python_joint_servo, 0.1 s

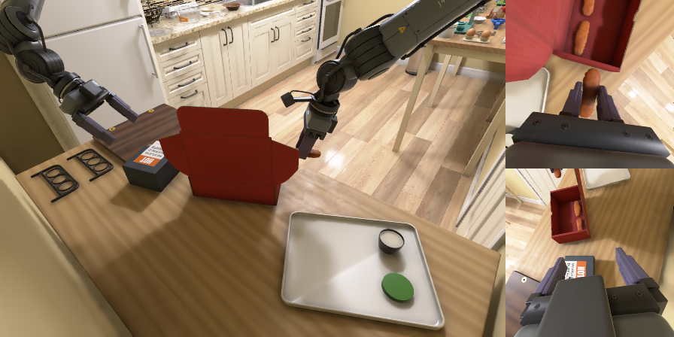R joints 47 57 -73 95 -57 18 19, 400 -191 1083, -13 68 -72, 98 19 0, 94. L joints 26 69 -84 123 -31 -31 -140, 221 226 988, 8 -30 -95, -96 -28 0, 30. Torso joints 773. Base. Camera 809 366 1430, -69 -34 -64, -40 92 -6
right.servo_j([0.824, 0.990, -1.277, 1.659, -0.989, 0.313, 0.336])
right.gripper.move(0.094)
left.servo_j([0.451, 1.206, -1.469, 2.140, -0.532, -0.549, -2.444])
left.gripper.move(0.030)
torso.move(0.773)
base.move(0.000, 0.000, 0.000)

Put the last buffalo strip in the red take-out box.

right.servo_j([0.824, 0.991, -1.277, 1.659, -0.990, 0.314, 0.335])
left.servo_j([0.467, 1.059, -1.466, 2.136, -0.614, -0.662, -2.368])
left.gripper.move(0.028)
